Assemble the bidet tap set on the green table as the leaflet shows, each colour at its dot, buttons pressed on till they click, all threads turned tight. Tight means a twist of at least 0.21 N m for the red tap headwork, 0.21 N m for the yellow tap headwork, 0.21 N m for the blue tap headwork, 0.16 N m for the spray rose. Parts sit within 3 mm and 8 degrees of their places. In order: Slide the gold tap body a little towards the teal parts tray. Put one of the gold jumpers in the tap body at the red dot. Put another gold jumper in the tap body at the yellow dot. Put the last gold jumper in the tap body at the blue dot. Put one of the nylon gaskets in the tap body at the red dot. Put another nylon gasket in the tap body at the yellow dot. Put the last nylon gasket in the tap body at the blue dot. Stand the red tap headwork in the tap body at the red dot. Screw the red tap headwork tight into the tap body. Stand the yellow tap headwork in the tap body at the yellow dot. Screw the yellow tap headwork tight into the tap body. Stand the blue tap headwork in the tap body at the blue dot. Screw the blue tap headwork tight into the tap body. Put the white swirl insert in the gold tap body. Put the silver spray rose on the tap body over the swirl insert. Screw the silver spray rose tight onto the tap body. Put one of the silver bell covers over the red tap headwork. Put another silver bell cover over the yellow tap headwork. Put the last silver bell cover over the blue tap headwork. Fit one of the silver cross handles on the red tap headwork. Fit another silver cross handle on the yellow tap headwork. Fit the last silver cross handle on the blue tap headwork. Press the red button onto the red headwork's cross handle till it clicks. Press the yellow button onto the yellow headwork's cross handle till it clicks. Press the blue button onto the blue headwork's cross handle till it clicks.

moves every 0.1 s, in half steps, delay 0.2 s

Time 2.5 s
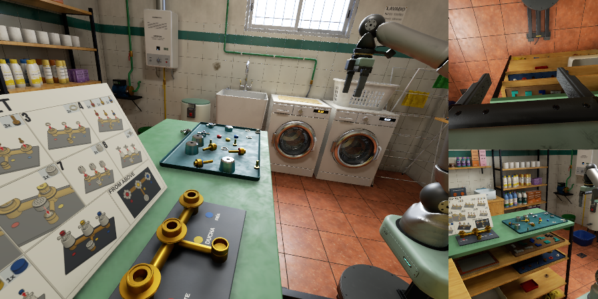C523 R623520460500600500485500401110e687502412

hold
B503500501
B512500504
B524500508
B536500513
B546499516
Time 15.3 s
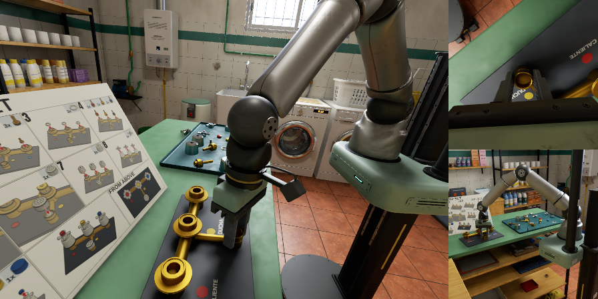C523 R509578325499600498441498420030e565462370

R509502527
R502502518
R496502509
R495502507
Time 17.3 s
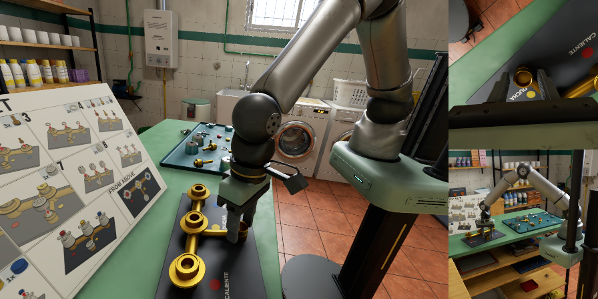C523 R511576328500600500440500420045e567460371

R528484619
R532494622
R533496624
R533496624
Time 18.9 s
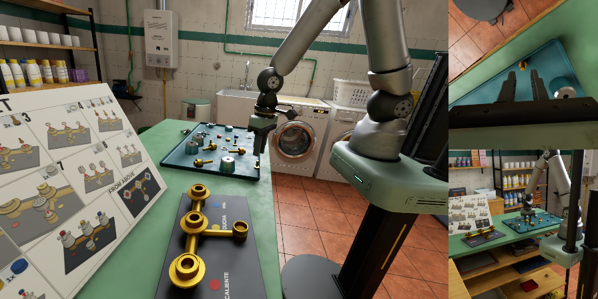C523 R531569408500600500440500420023e582436411

R500520500
R500538500
R500536500
R500524500
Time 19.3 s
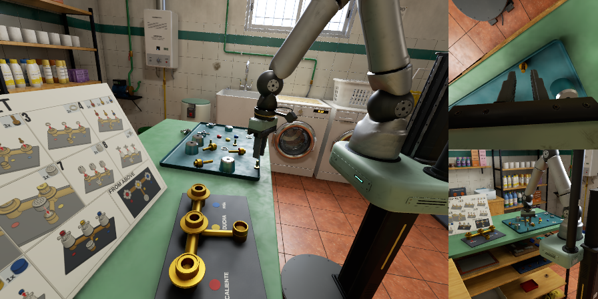C523 R531574408500600500440500420023e579438411

R500514500
R500508500
R500504500
hold
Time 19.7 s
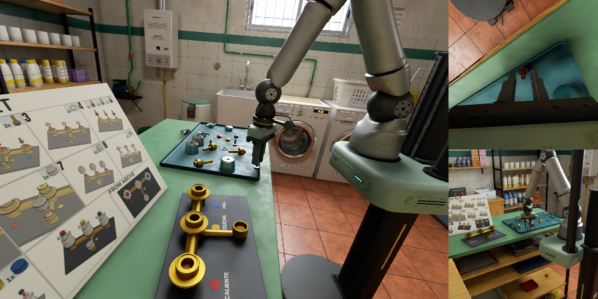C523 R531577408500600500440500420023e576440411

hold
R500500500500500500476
hold
hold
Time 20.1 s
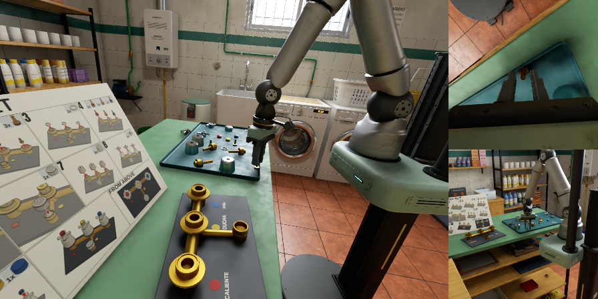C523 R531578408500600500440500420015e576440411

hold
hold
hold
hold
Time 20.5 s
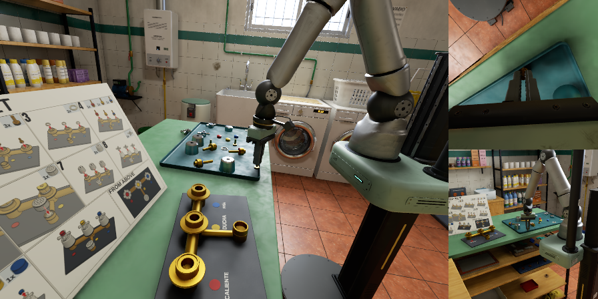C523 R531578408500600500440500420006e576440411

hold
hold
hold
hold
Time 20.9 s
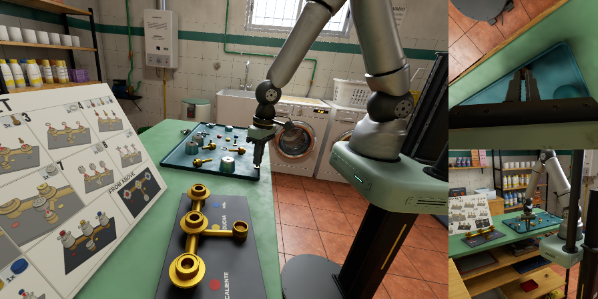C523 R531578408500600500440500420006e576440411

R496472493
R491448477
R478452439500498500500
R460472402
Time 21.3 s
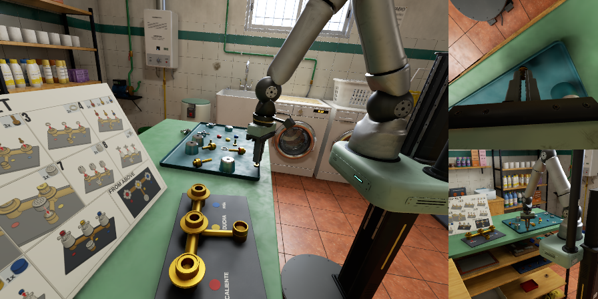C523 R530572406500600500439500420006e580438410

R450484383500496500500
R452488381
R452488381500498500500e473524454
R452488379500496500500
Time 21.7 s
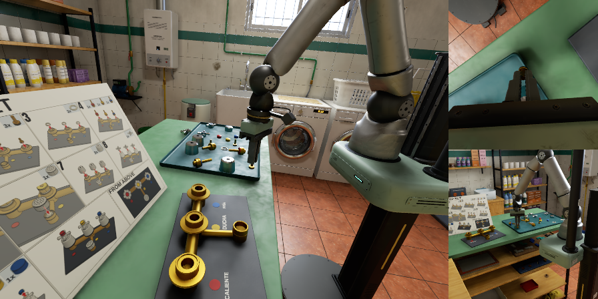C523 R521567382500600500441500419006e578440399

R452488381
R452488381498498500500
R452488381498496502500
R452490381
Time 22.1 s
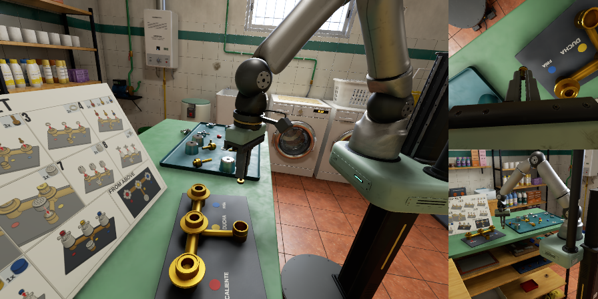C523 R511564359501600501443501418006e573445391

R452488379500498500500
R450488381500496500500
R452490381
R454490383498498502500
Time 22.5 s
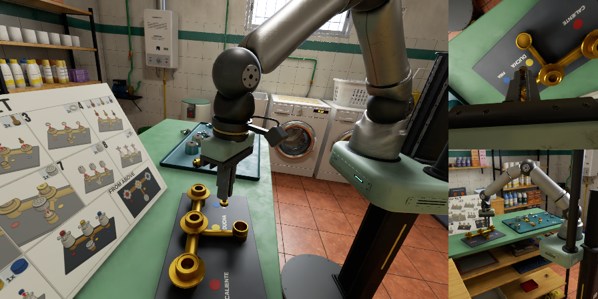C523 R501562332501600501445501417006e566456377

R458494398498498500500
R466498419498496500500
R477510445
R486516468498498502500
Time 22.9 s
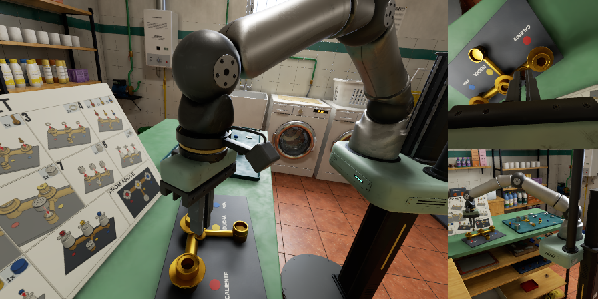C523 R491560309501600501447501415006e560475364

R493512487
hold
hold
hold
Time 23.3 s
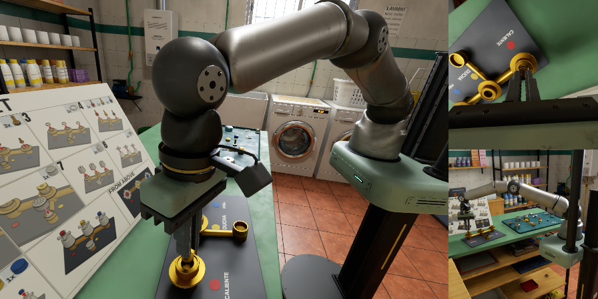C523 R489563302500600500448500415006e557485359

hold
R498504500
R498508500
R498510500
R500510500
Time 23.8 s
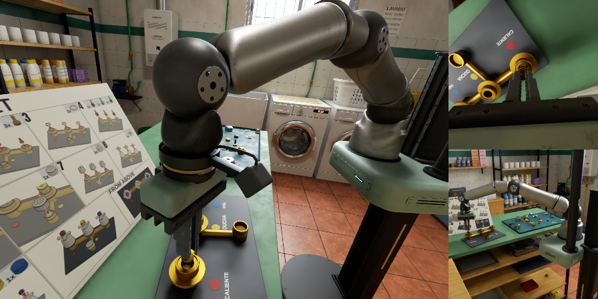C523 R489563302500600500448500415006e557486359

R500510500
R500512500
R500514500
R500518500
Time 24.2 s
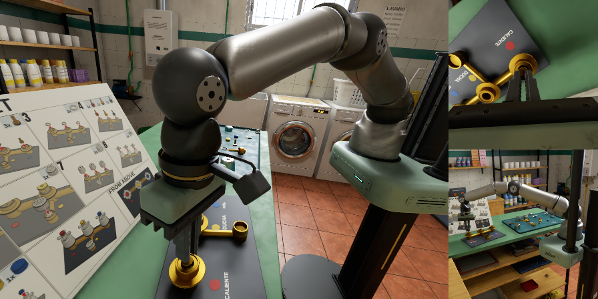C523 R489565302500600500448500415006e557486358

R500522500
R498510500
R500504500
hold
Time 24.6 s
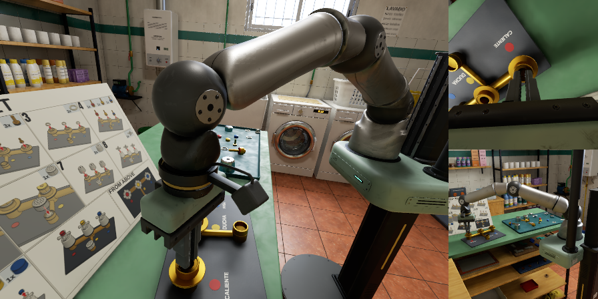C523 R489568302500600500448500415006e557488358

hold
R500502500500500500515
hold
hold
hold
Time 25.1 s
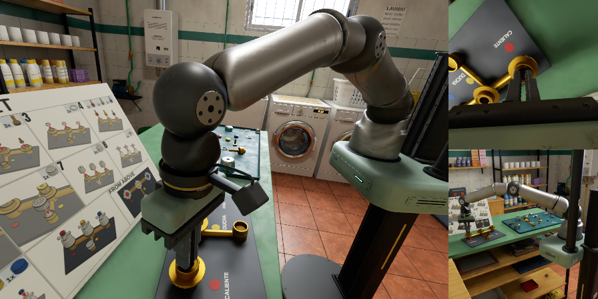C523 R489568302500600500448500415021e557488358

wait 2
R500468508
R498442523500502500503
R499450565500504500500
R501474608502504500500
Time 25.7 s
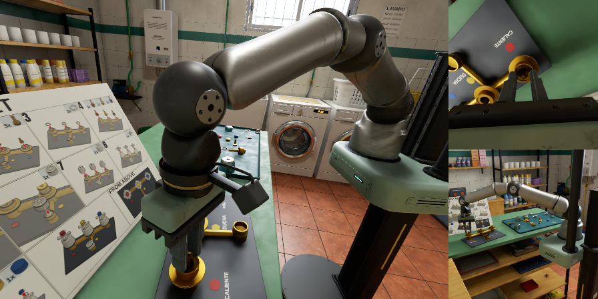C523 R489566303500600500448500415021e557486359

R501490630500504500500
R502502632500504500500
R500508633500506498500
R500506633500506498500
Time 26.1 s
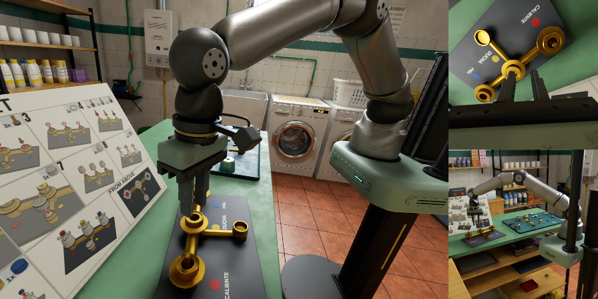C523 R489559327499600500445499417024e560465375

R502506634502506500500
R502508632502506500500e503468567
R500508633500506500500
R500506635500506500500
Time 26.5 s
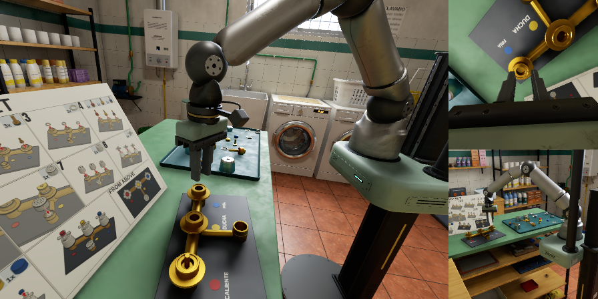C523 R489561357500600500441500419024e561456389

R501506630502506500500
R501508630500506498500
R500508635500506498500
R500508635
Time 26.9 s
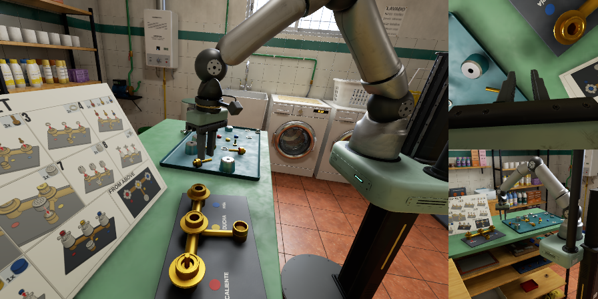C523 R489562386500600500438500422024e562452403

R502506632502504500500
R502506632500506500500
R502508632500506500500
R501508628500506500500
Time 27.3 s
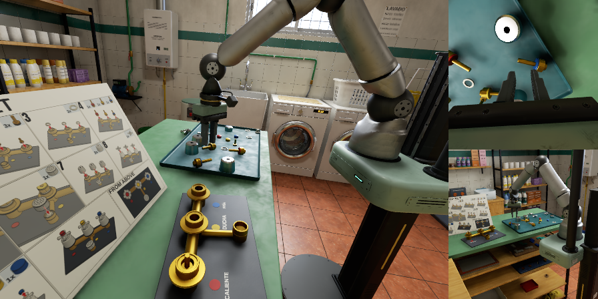C523 R489564412500600500435500424024e561451413

R500510612500506500500
R500512592
R500518561502504500500
R501522535
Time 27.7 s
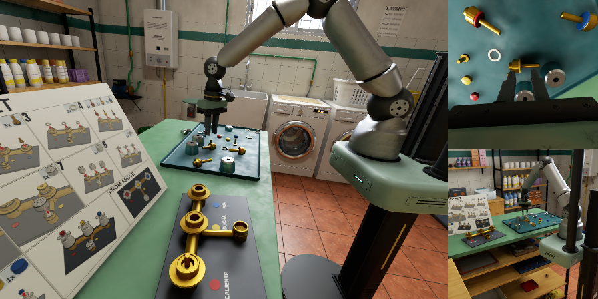C523 R489565440500600500432500427024e560454426

R501514514500502502500
R501504504500502502500
hold
hold
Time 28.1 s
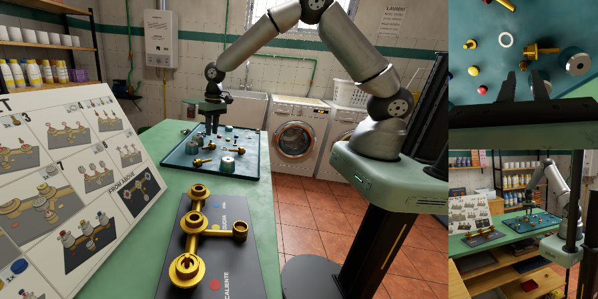C523 R489569449500600500430500429024e559456430

R498522498
R498540498
R498538498
R500524500
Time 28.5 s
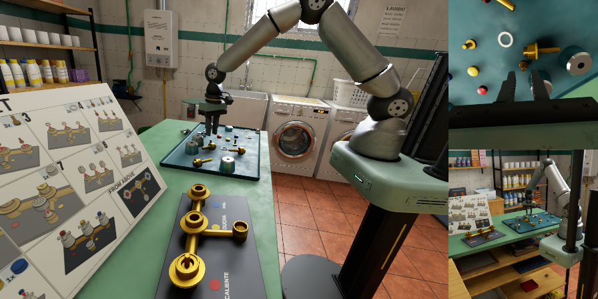C523 R489572449500600500430500429024e557458430

R500514500
R500508500
R500504500
hold
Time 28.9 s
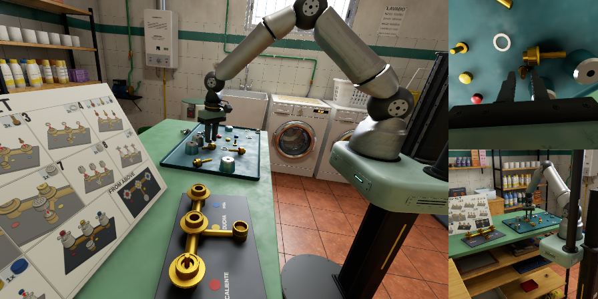C523 R488577449500600500430500429024e555460431

R500500500500500500475
hold
hold
hold
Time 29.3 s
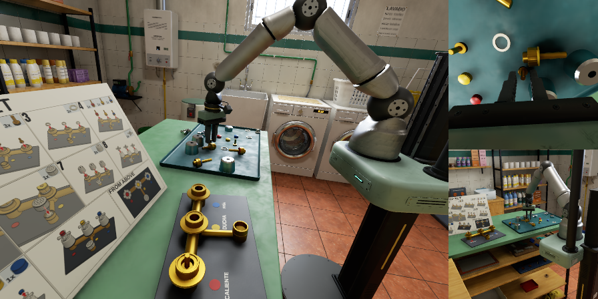C523 R488578449500600500430500429007e555460431

hold
hold
R500470498
R498438490500498500500
R499418462500496500500
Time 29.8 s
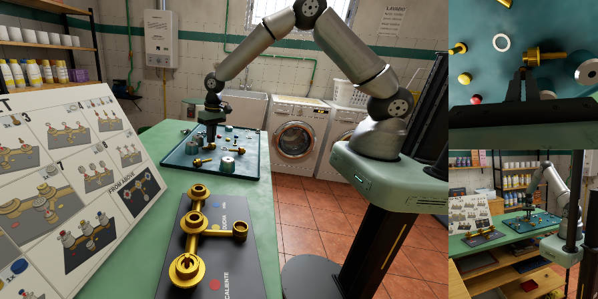C523 R489577449500600500430500429006e556459430

R500418429500496498500
R500440398500496498500
R499468380500496500500e517480452
R497488372500496500500
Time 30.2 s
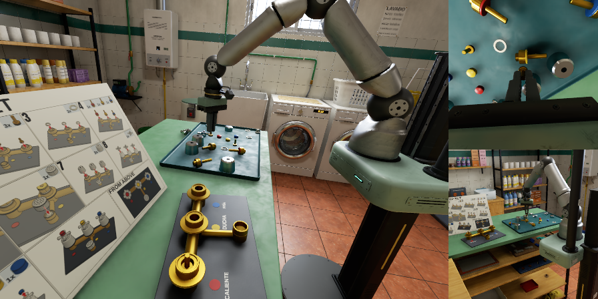C523 R488560438500600500432500427006e563451422

R499498372500494500500
R499502370500494500500
R499502372500496500500
R497502372498496500500
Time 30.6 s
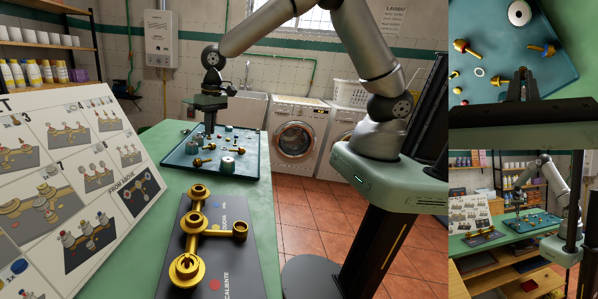C523 R488558409500600501435500424006e564449410

R497504372498494500500
R499504372500494500500
R501502369500494500500
R499502370500494500500
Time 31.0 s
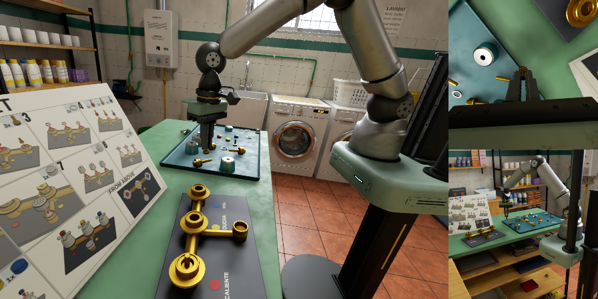C523 R488558381500600500438500422006e563452398

R497502372500494500500
R499502372
R500504374498496500500
R499506390498494502500
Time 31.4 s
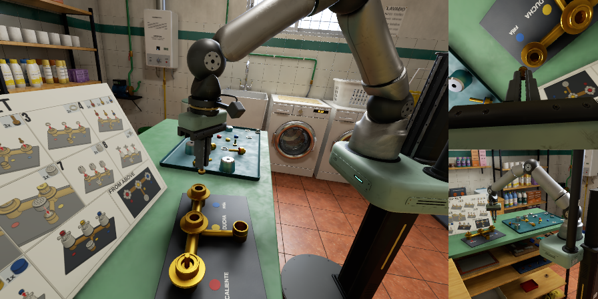C523 R488559352500600501441501419006e561459384

R499510414500494502500
R499514443500496500500
R499520465500496500500
R499514486
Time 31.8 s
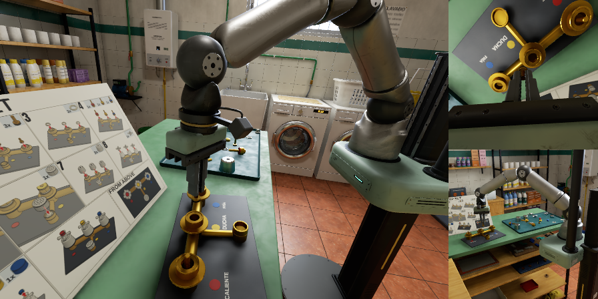C523 R488560330500600501444500417006e559468373

hold
hold
hold
hold
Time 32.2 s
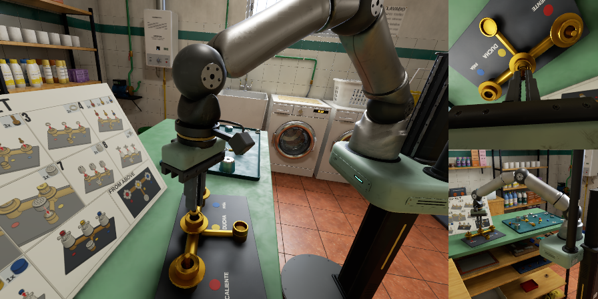C523 R488563327499600501445500416006e558469372

R500504502
R500508502
R500510500
R500510500
R500510500
